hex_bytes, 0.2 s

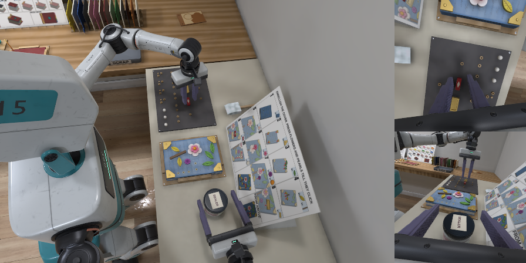R 90 803 201, -26 31 92, 96 0 28, 105. L -5 825 625, 0 100 -1, -89 -1 -46, 35. Base. Camera 898, 3 87 49, 100 -3 0

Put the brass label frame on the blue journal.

8008008008008008002ED59672D81E818807A30BA5800800800
